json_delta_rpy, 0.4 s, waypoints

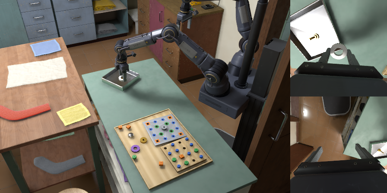R 446 -1 309, 0 0 -100, 0 100 0, 110. L 572 460 102, 0 -1 -100, -93 36 -1, 53. Base. Camera -536 1451 1157, 52 -57 -64, -74 -67 -1

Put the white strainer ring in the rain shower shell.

{"right": {"position": {"x": 0.1, "y": -0.1, "z": -0.1}, "rotation": {"roll": 0.1, "pitch": 0.0, "yaw": 0.0}}, "left": {"position": {"x": 88.9, "y": -58.0, "z": -15.1}, "rotation": {"roll": 0.0, "pitch": -0.2, "yaw": 0.0}, "grip": 0.40}}
